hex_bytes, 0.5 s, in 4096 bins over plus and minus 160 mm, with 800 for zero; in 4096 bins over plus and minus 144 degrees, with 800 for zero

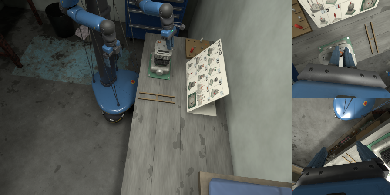R -126 853 763, 8 99 -6, 60 0 80, 94. L 217 816 868, 28 94 -20, -59 0 -81, 17. Base. Camera 1046, 7 86 51, 100 -8 0

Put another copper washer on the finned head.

8008008008008008000007CA804899800800800FF1800800800
